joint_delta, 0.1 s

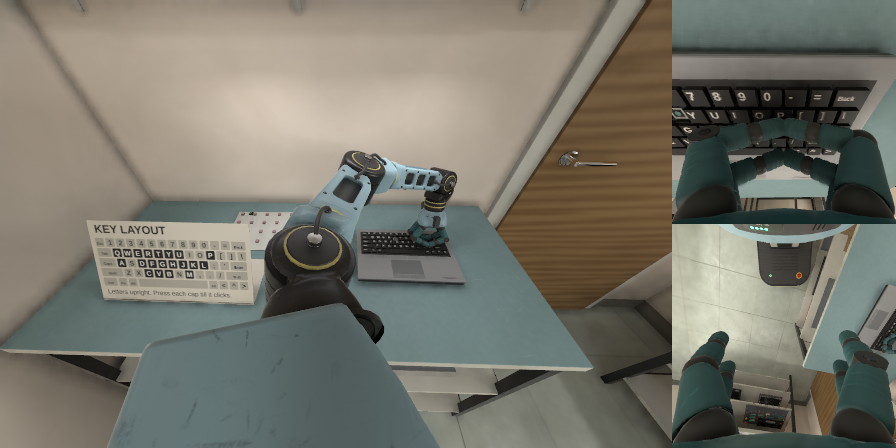R joints 144 18 -90 95 144 -101 -8, 284 -7 1236, 0 0 -100, 0 100 0, 112, tips 19 -66 131, 19 66 131, -19 66 131, -19 -66 131. L joints 79 66 -99 55 -68 79 -31, 468 504 821, -6 -26 -96, 97 -26 1, 0, tips 19 5 106, 19 -5 106, -19 -5 108, -19 5 109. Torso joints 669. Base. Head 77 42. Camera 70 81 1375, 16 72 -67, 98 -22 0

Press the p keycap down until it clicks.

R500499500498500499499500 L506505502504500511502500t500495498i500510495m500512491r500488491 B500500500 E500500
